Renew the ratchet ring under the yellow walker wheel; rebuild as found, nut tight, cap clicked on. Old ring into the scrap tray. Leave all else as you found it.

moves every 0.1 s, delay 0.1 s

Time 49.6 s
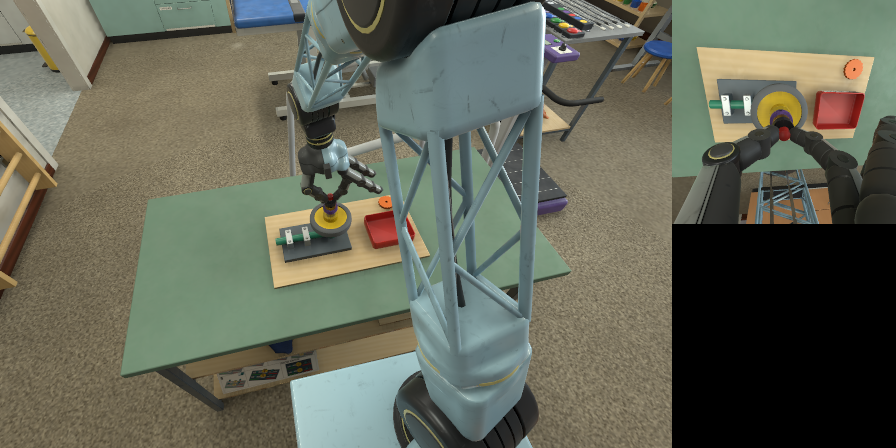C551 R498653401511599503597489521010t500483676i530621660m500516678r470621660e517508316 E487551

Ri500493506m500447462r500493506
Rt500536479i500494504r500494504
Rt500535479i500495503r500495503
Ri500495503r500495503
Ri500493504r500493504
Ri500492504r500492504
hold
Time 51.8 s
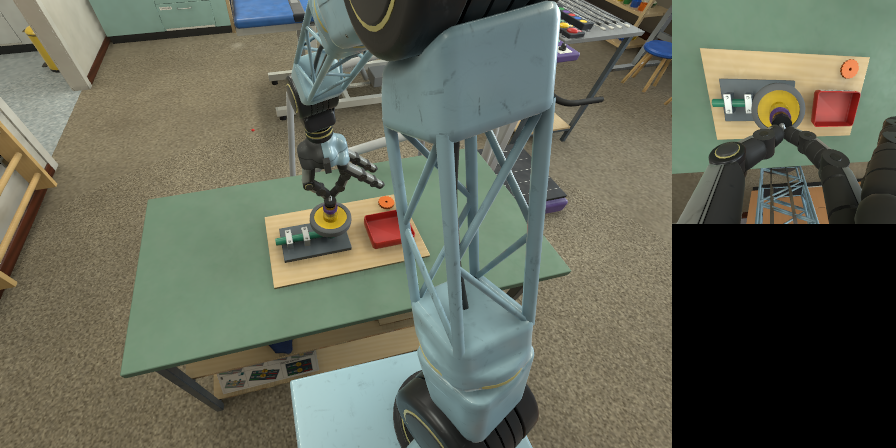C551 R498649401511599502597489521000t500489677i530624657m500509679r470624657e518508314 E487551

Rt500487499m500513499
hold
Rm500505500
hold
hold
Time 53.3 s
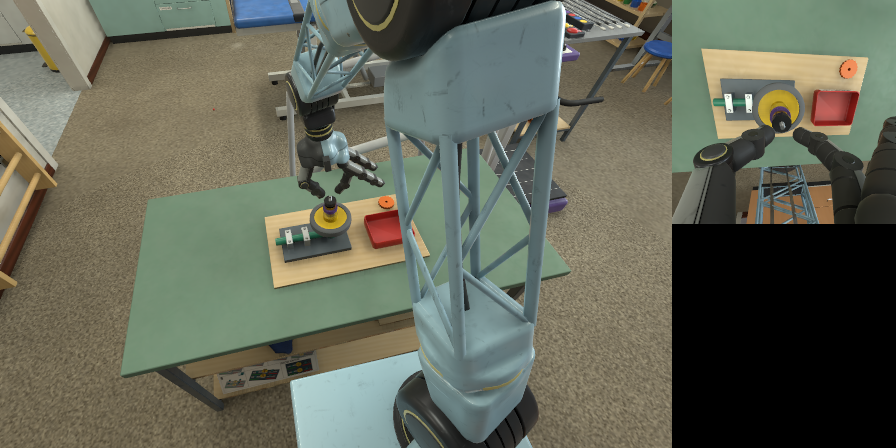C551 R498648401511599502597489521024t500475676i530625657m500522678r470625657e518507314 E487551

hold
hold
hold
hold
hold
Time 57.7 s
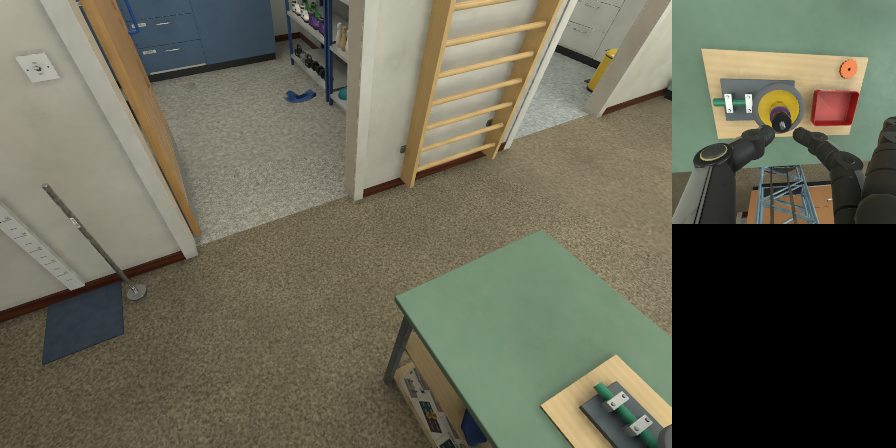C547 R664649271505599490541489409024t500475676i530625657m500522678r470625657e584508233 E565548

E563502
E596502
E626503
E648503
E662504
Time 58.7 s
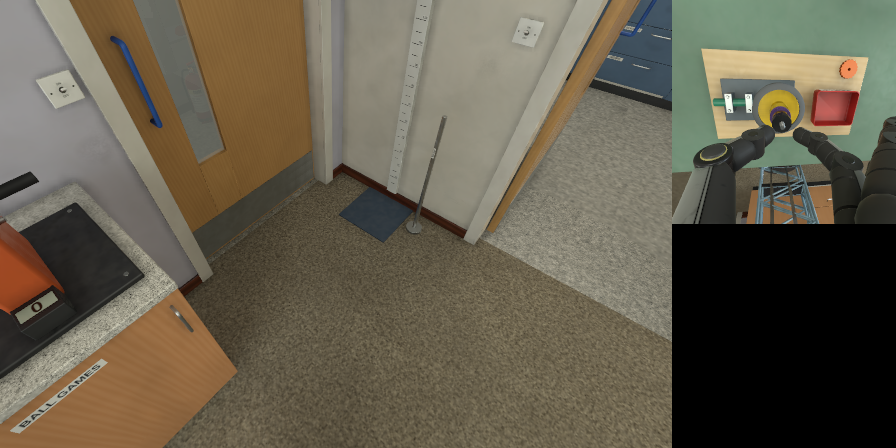C549 R594649092492599492429489431024t500475676i530625657m500522678r470625657e530508155 E635550

E557501
hold
hold
hold
hold
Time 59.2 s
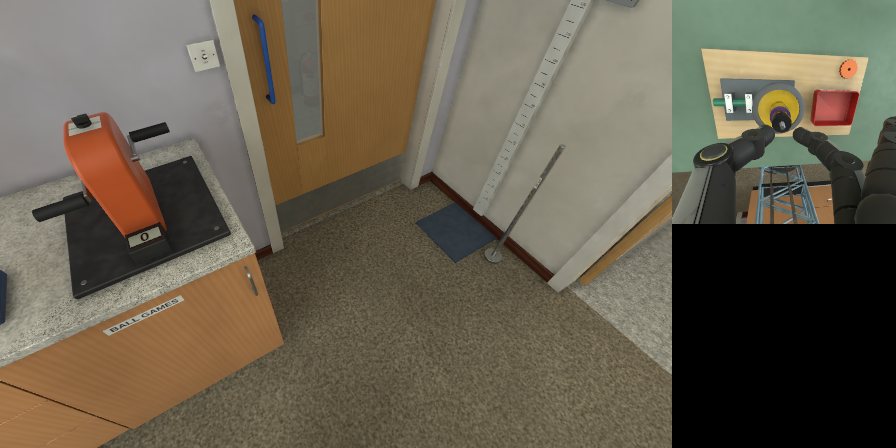C550 R555649073490599495414489451024t500475676i530625657m500522678r470625657e509508150 E650550

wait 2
R500491500
R499482500501500499500
R495472502502500497500
R490469503503500495500
R485468505503500494500
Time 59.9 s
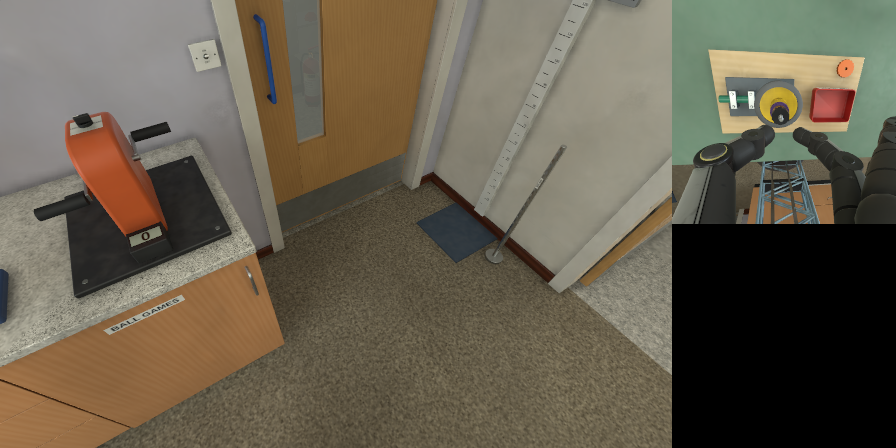C549 R554641074493600496413492451024t500475676i530625657m500522678r470625657e505506153 E650550

R482472507504500494500
R484479507503500496500
R488485505
R493492503
hold
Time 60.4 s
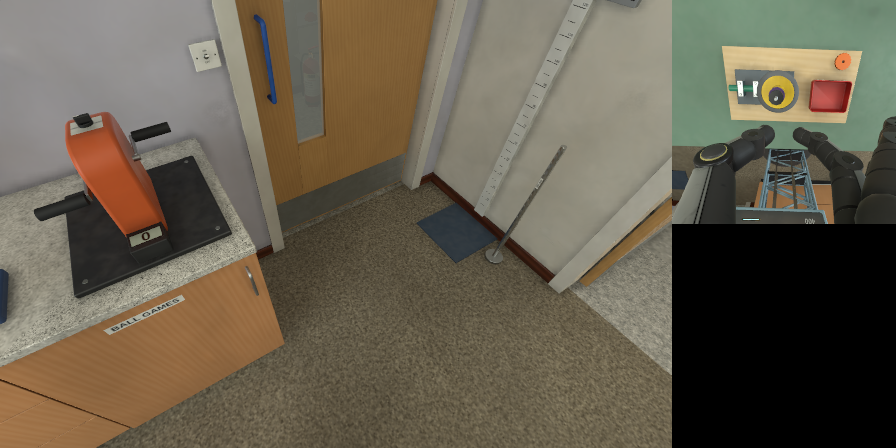C550 R547629077500600500413500451024t500475676i530625657m500522678r470625657e493502160 E650550

hold
hold
hold
E496500
E484500
E465500
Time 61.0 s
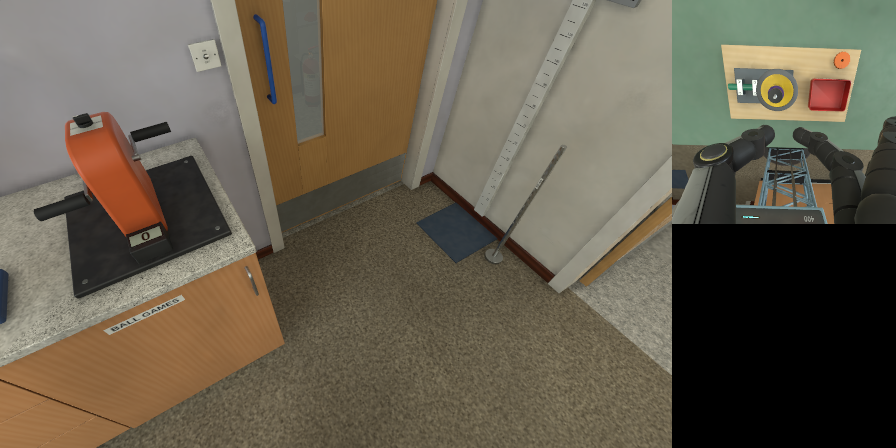C550 R547629077500600500413500451024t500475676i530625657m500522678r470625657e492501160 E650550

E441500
E417500
E394500
E372500
E353500
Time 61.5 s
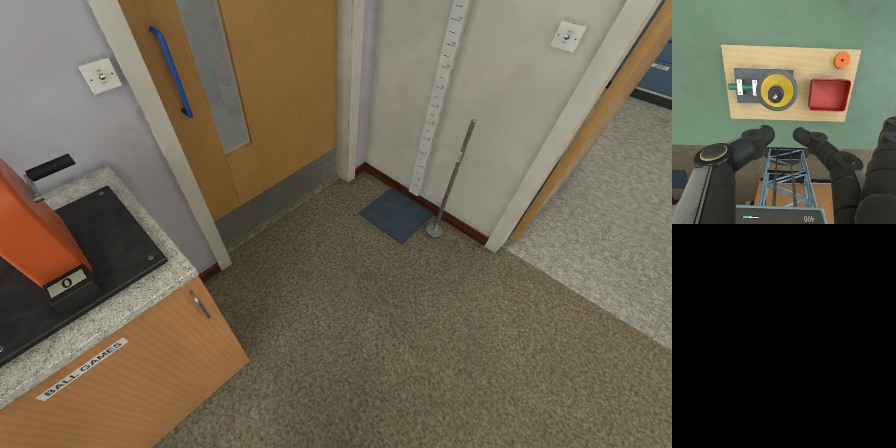C550 R591629097500600500431500427024t500475676i530625657m500522678r470625657e514501161 E633550

E337500
E324500
E315500
E308500
E306500
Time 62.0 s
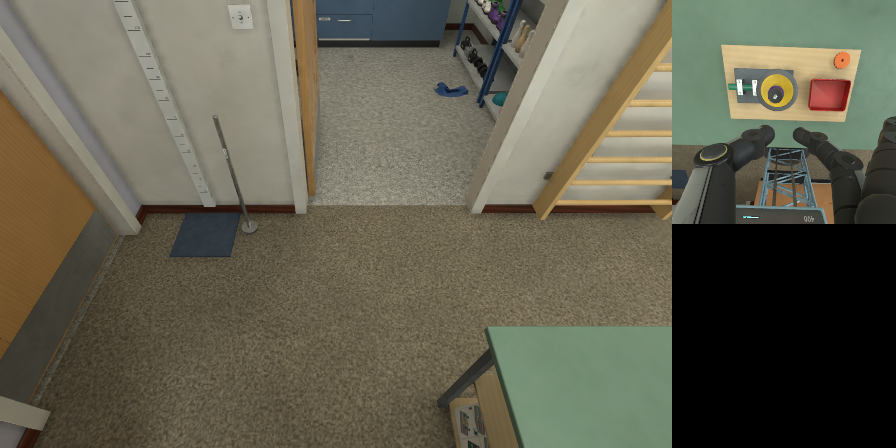C550 R661629207500600500507500400024t500475676i530625657m500522678r470625657e563501194 E585550

E307500
E312500
E320500
E331500
E346500
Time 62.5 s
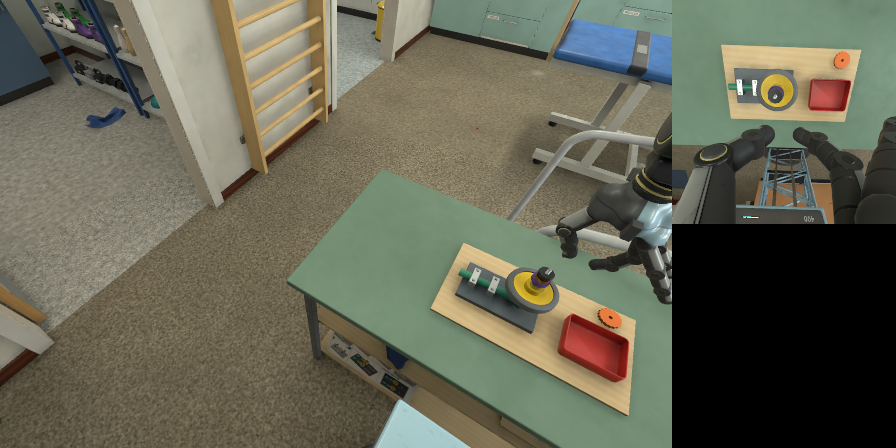C550 R611629352500600500587500451024t500475676i530625657m500522678r470625657e568501262 E529550

E364500
E384500
E407500
E431500
E457500
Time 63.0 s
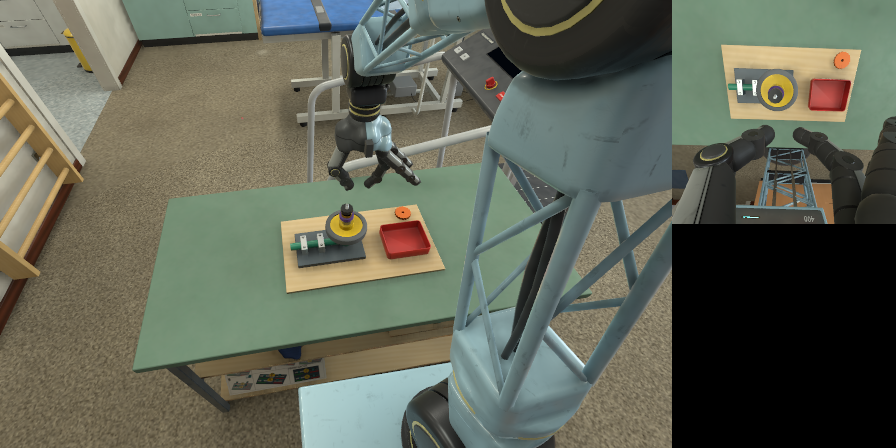C550 R508629394500600500598500519024t500475676i530625657m500522678r470625657e533501298 E489550

hold
hold
hold
hold
hold
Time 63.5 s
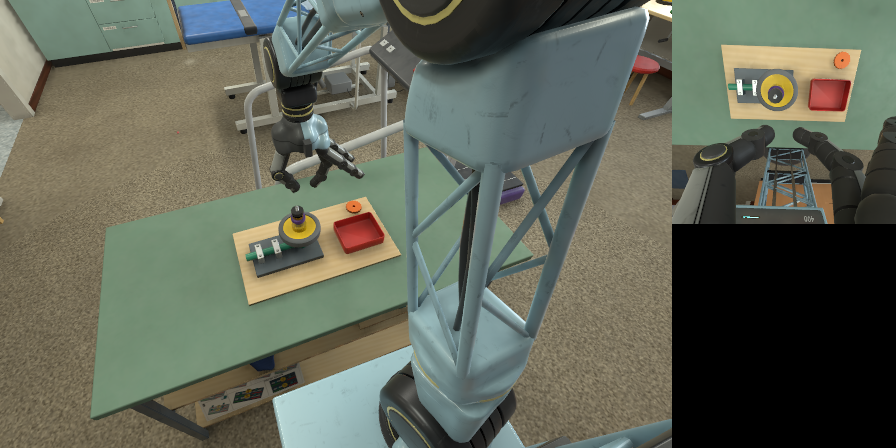C550 R483629394500600500594500533024t500475676i530625657m500522678r470625657e522501302 E480550

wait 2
B495500500
B483500500
B467500500
B452500500
B443500500
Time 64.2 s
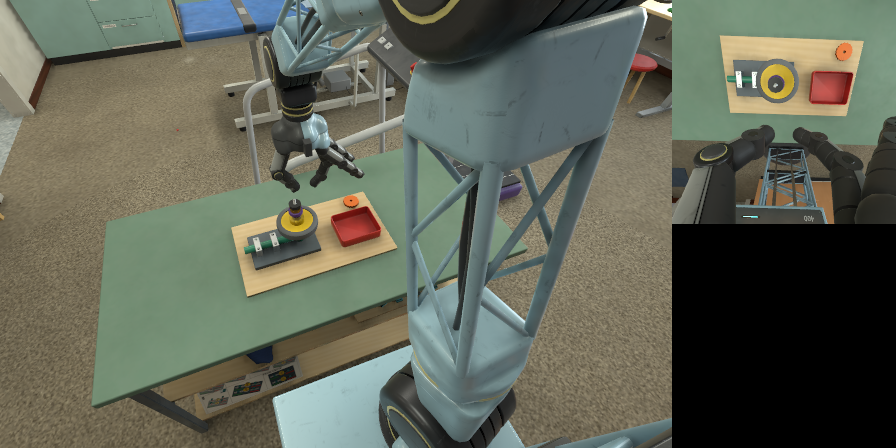C550 R484629394500600499594500533024t500475676i530625657m500522678r470625657e522501305 E480550

B439500500
B441500501
B447500501
B457500500
B471500500
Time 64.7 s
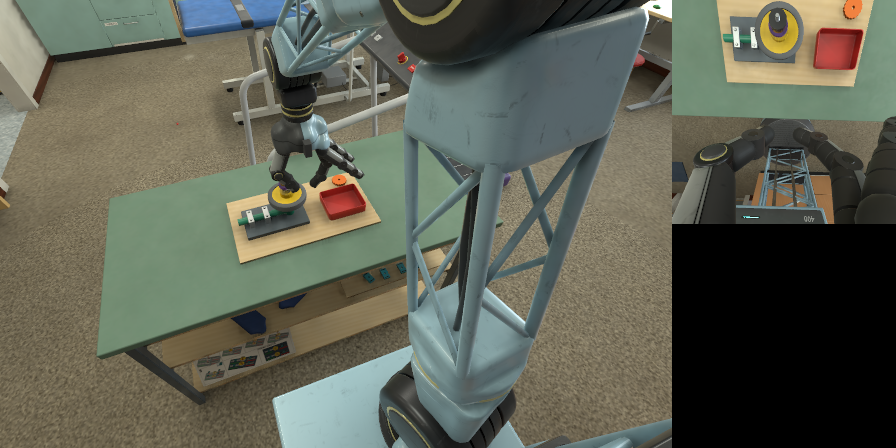C550 R483629394500600500594500533024t500475676i530625657m500522678r470625657e521501305 E480550

hold
B498500504
B501500509
B500500516
B500500523
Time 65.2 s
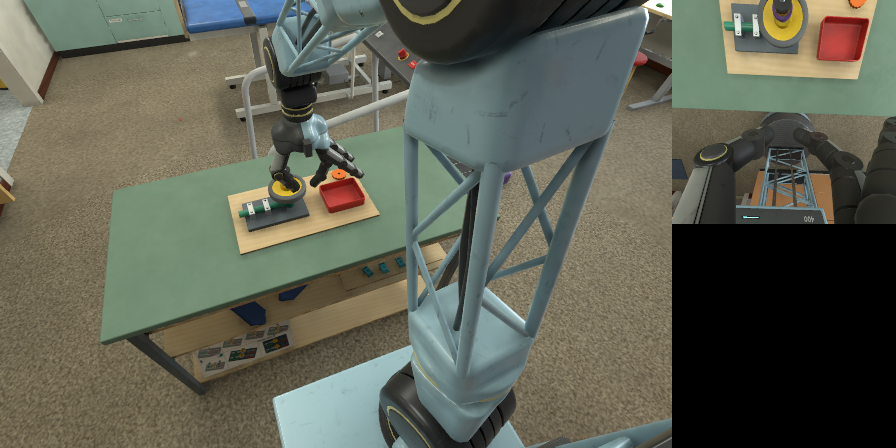C550 R483629394500600500594500533024t500475676i530625657m500522678r470625657e523501302 E480550

R499500500 B500500530
B501500536
B500500541
B500500547
B500500552
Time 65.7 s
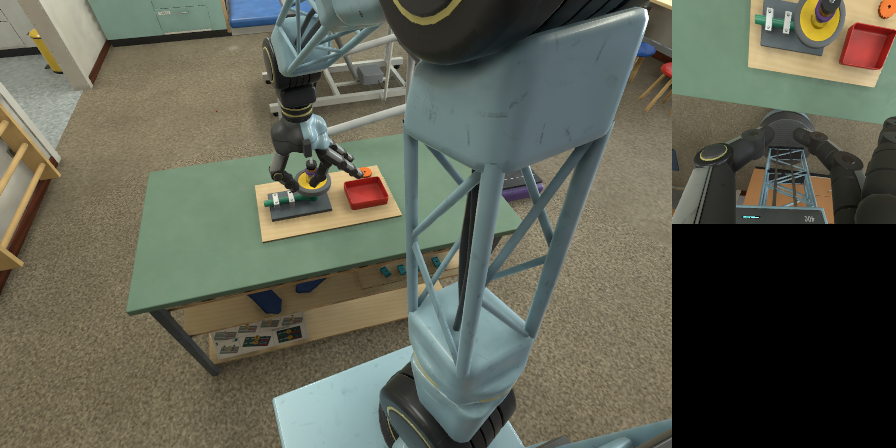C550 R483629393500600500594500533024t500475676i530625657m500522678r470625657e523501303 E480550

B500500558
R499500500 B500500563
B500500567
B500500571
B500500575
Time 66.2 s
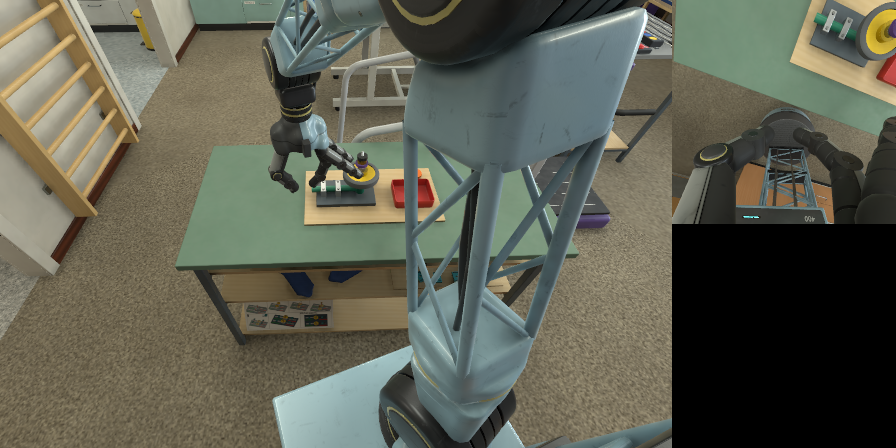C550 R483629393500600500594500533024t500475676i530625657m500522678r470625657e523501303 E480550

B500500578
B500500580
R500500500 B500500583
B500500585
B500500586
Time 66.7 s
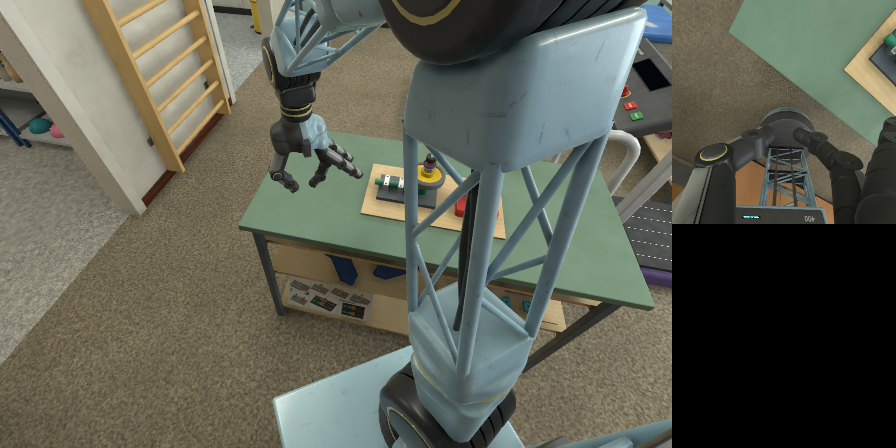C550 R483629393500600500594500533024t500475676i530625657m500522678r470625657e523501303 E480550

B500500586
B500500586
B500500586
B500500585
B500500584
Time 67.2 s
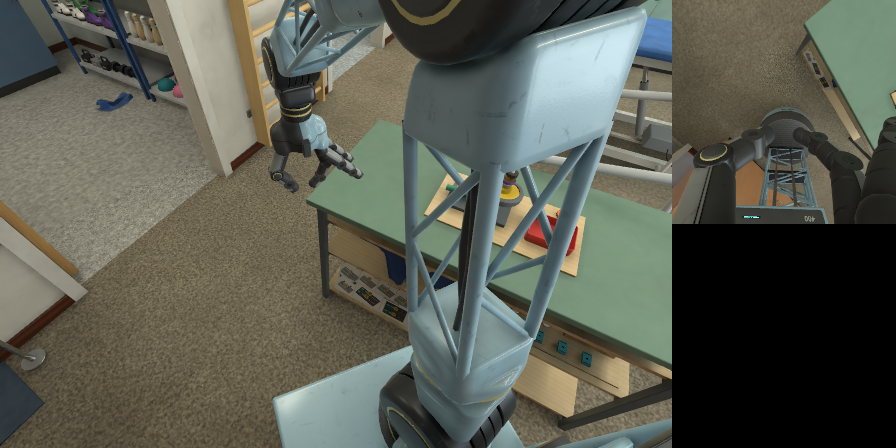C550 R483629393500600500594500533024t500475676i530625657m500522678r470625657e523501303 E480550

B500500582
B500500580
B500500576
B500500573
B500500569
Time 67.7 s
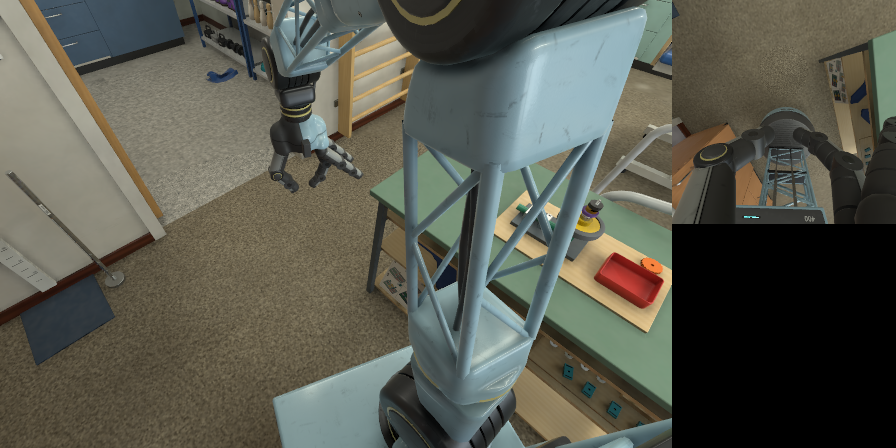C550 R483629393501600500594500533024t500475676i530625657m500522678r470625657e523501303 E480550

B500500566
B500500561
B500500556
B500500550
R501500500 B500500544
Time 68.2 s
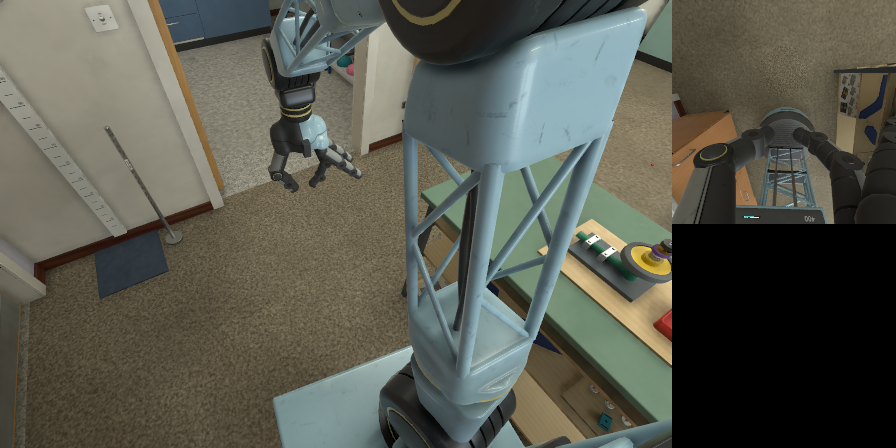C550 R483629393501600500594500533024t500475676i530625657m500522678r470625657e523501303 E480550

B500500539
B500500533
B500500527
R501500501 B500500519
B500500513
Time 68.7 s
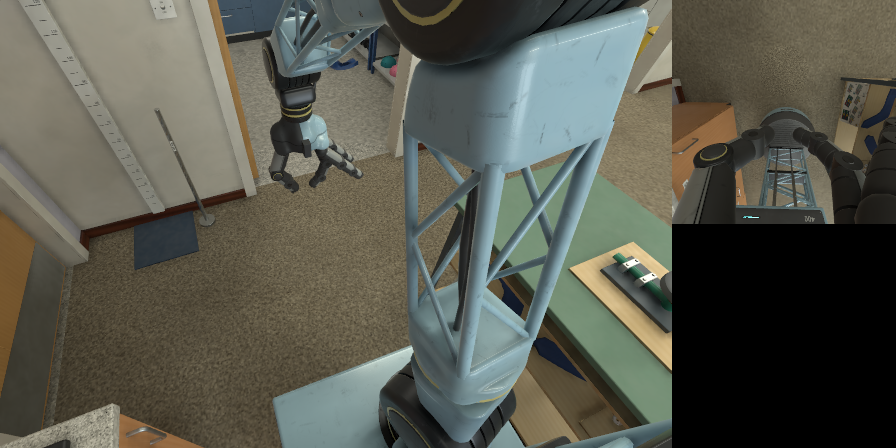C550 R483629393500600500594500533024t500475676i530625657m500522678r470625657e523501302 E480550

B500500507
B503500502
B509500500
B518500499
B527500500
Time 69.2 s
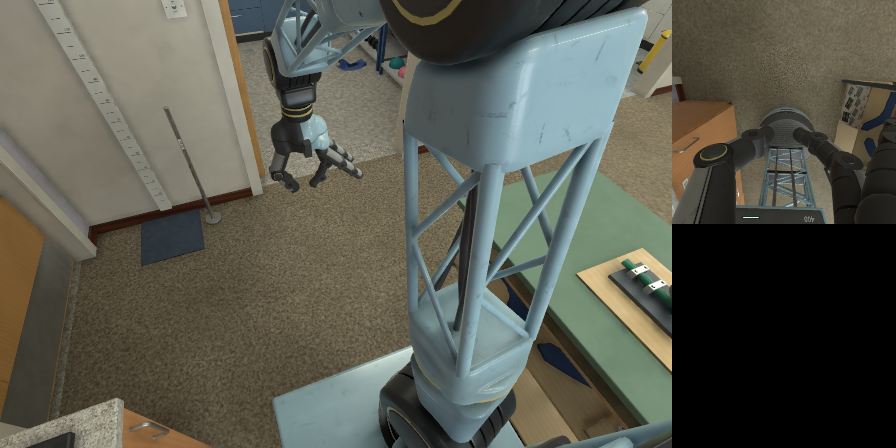C550 R483629394500600500594500533024t500475676i530625657m500522678r470625657e522501302 E480550

B536500500
B543500500
B551500500
B557500500
B563500500
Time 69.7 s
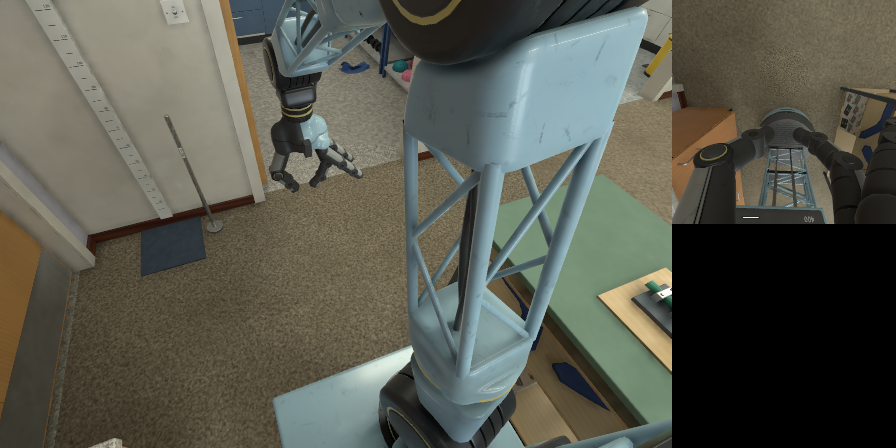C550 R483629394500600500594500533024t500475676i530625657m500522678r470625657e523501300 E480550

B568500500
B572500500
B574500501
B575500501
B576500501
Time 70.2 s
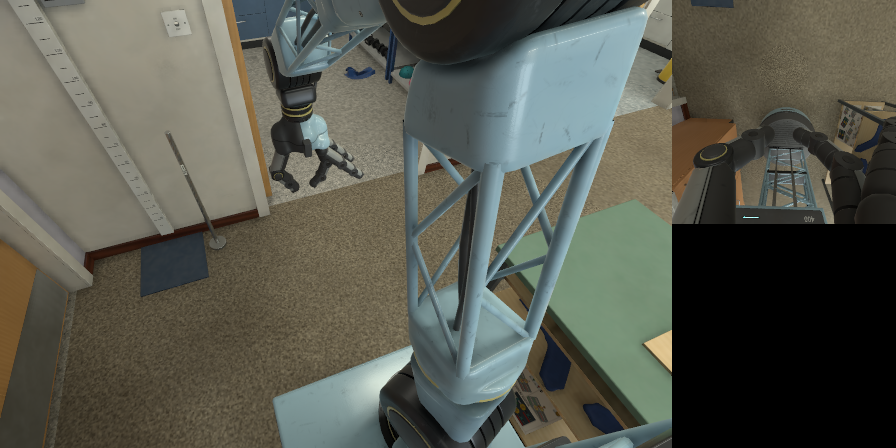C550 R483629394500600500594500533024t500475676i530625657m500522678r470625657e524501299 E480550

B575500500
B573500500
B570500500
B567500500
B562500500
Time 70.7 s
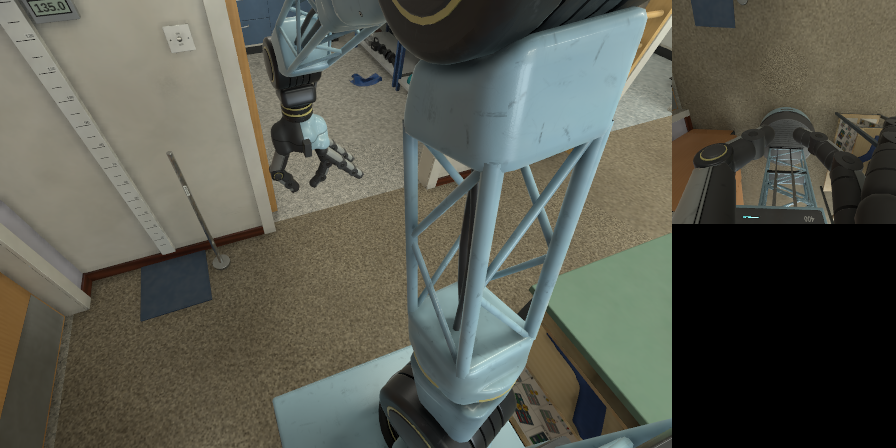C550 R483629394500600500594500533024t500475676i530625657m500522678r470625657e523501299 E480550

B555500500
B548500500
R501499499 B541500500
B533500501
B525500501
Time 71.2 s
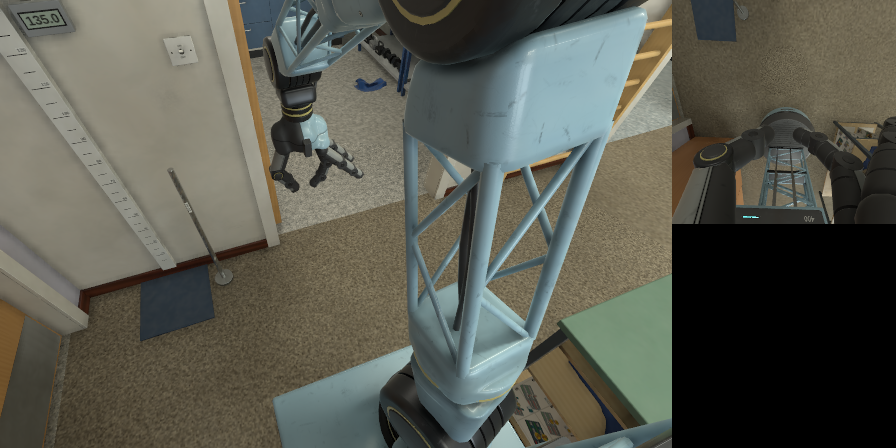C550 R483629394500600500594500533024t500475676i530625657m500522678r470625657e523501301 E480550

B516500500
hold
hold
hold
hold
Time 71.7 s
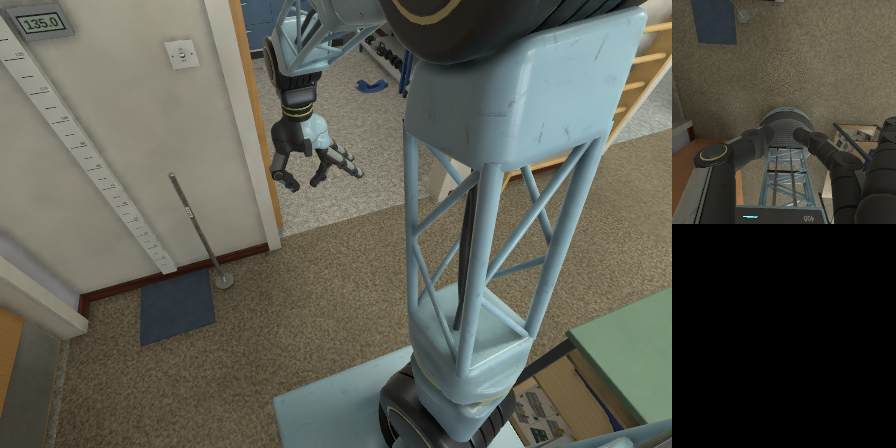C550 R483629394500600500594500533024t500475676i530625657m500522678r470625657e522501303 E480550

hold
B501500499
B504500496
B509500491
B515500486
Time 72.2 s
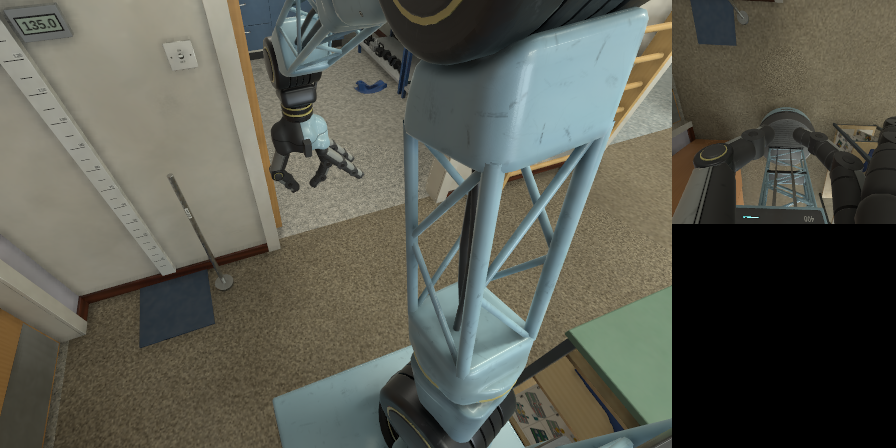C550 R483629394500600500594500533024t500475676i530625657m500522678r470625657e522501302 E480550

B521500482
B526499477
R501500501 B530499472
B535499468
B540499465
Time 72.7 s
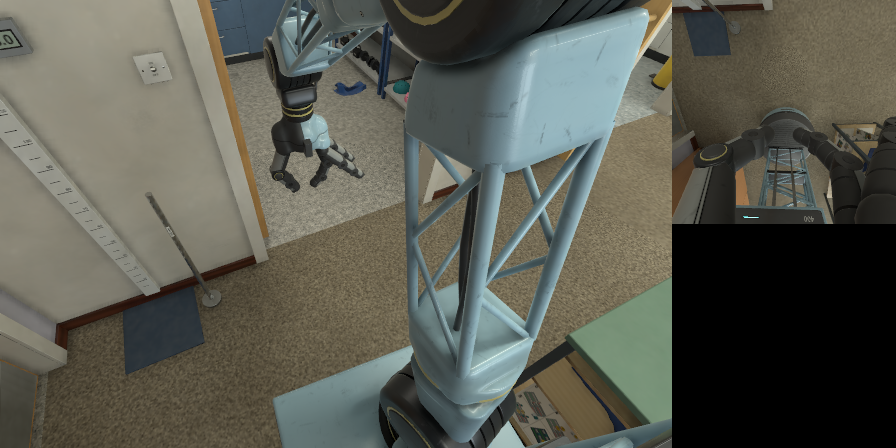C550 R484629394500600500594500533024t500475676i530625657m500522678r470625657e523501301 E480550

B545498459
B549498455
B553498452
B557497449
B561497444
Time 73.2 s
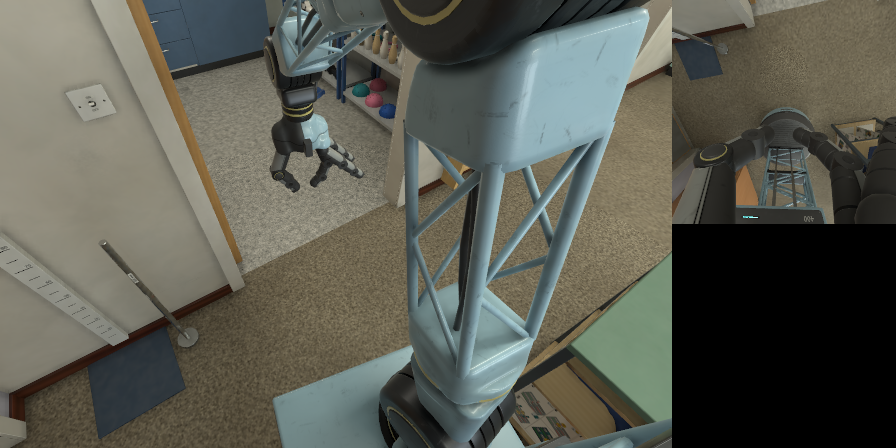C550 R484629394500600500594500533024t500475676i530625657m500522678r470625657e523501299 E480550

B564496442
B567496440
R501500500 B570496437
B572496436
B574495432
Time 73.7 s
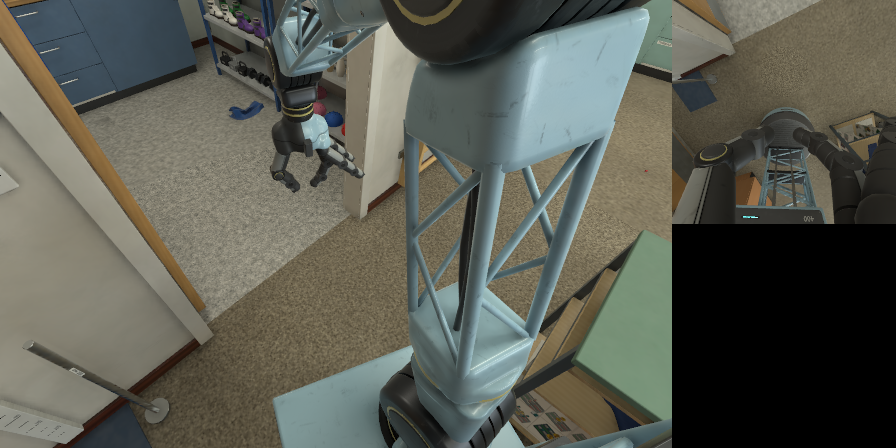C550 R484629394500600500594500533024t500475676i530625657m500522678r470625657e523501298 E480550

B576495430
R501500501 B578495430
B580494429
B580494427
B580494428
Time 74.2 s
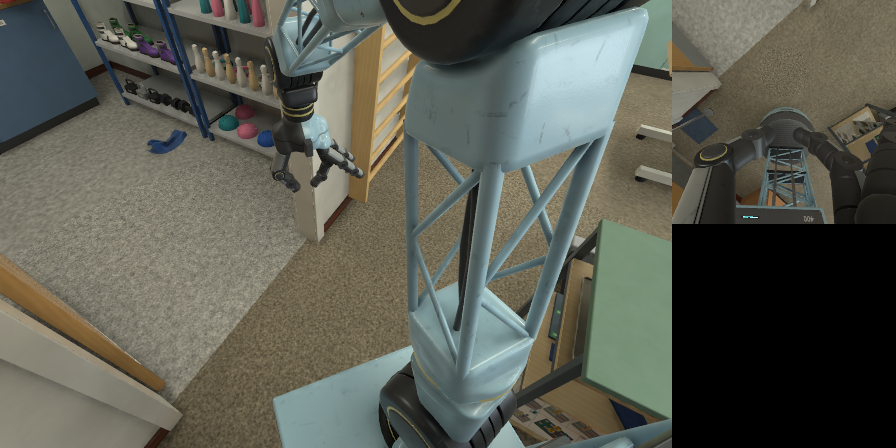C550 R484629394500600500594500533024t500475676i530625657m500522678r470625657e523501298 E480550

B580494430
B580494429
B580494429
B579494430
B577495432
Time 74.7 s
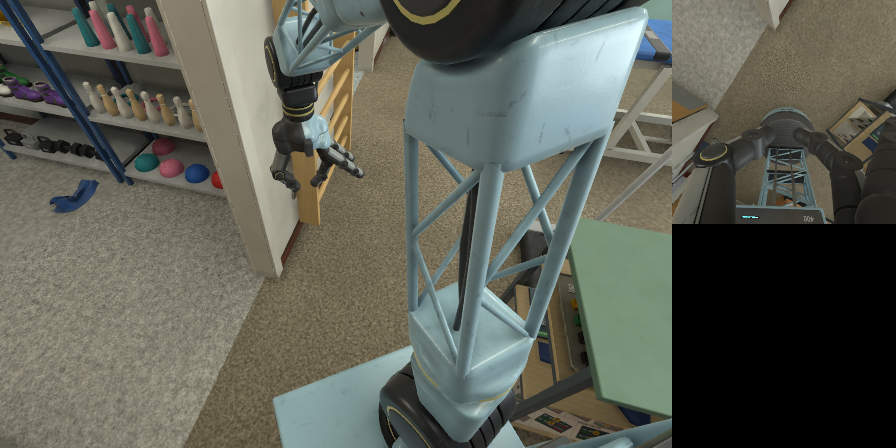C550 R484629394500600500594500533024t500475676i530625657m500522678r470625657e523501298 E480550

B575495433
B573495434
B571495436
B569496441
B566496443
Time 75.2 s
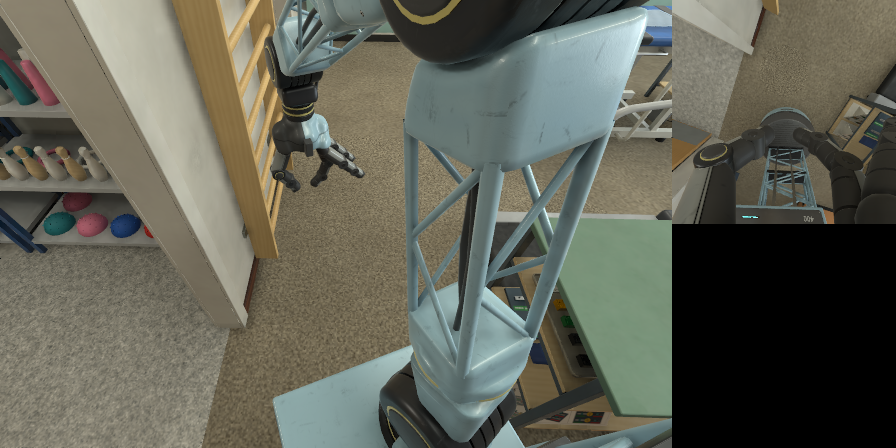C550 R484629394500600500594500533024t500475676i530625657m500522678r470625657e523501299 E480550

B562496446
B558497448
B555497454
B551498457
R500500500 B547498460
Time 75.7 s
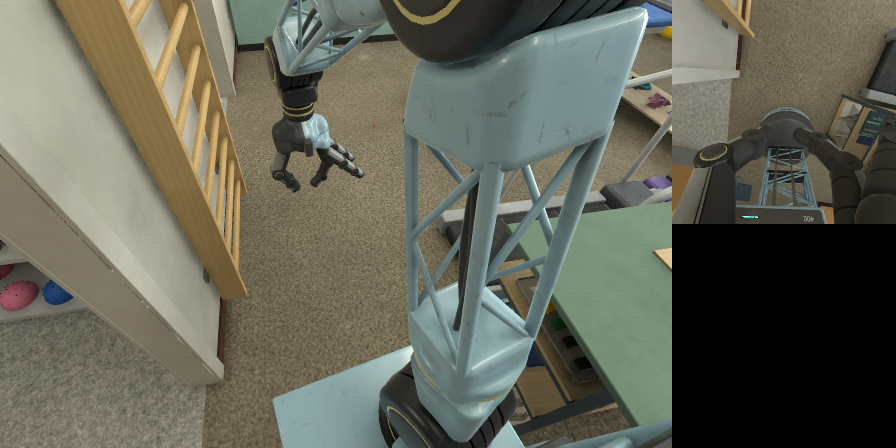C550 R484629394500600500594500533024t500475676i530625657m500522678r470625657e523501300 E480550

B542498465
B538499468
B533499474
B528499478
R500499499 B523499482
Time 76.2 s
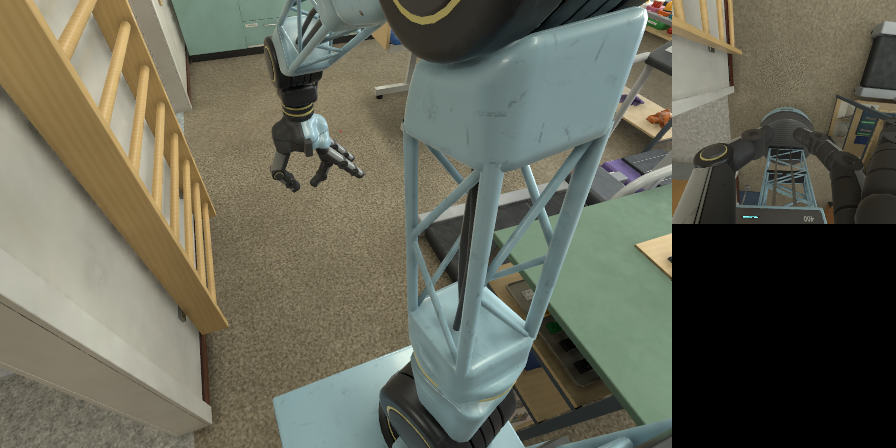C550 R484629394500600500594500533024t500475676i530625657m500522678r470625657e523501301 E480550

R499499499 B518500487
B512500490
B507500494
B504500496
B507500497
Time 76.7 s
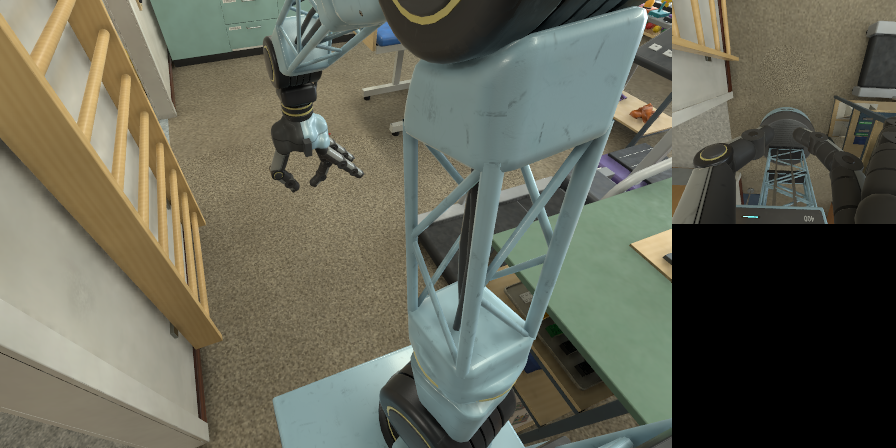C550 R483629394500600500594500533024t500475676i530625657m500522678r470625657e522501302 E480550

B515500498
B526500499
R500501501 B535500502
B544500504
B552500504
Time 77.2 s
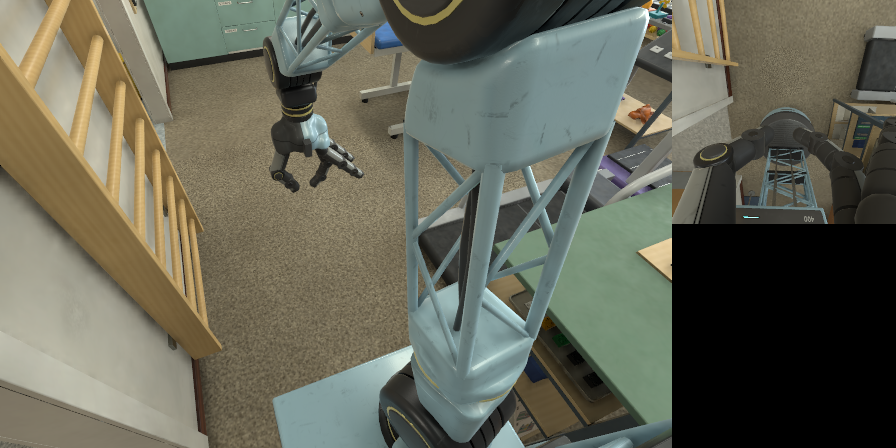C550 R483629394500600500594500533024t500475676i530625657m500522678r470625657e523501300 E480550

B559500504
B564501503
B569501503
B572501502
B575501501
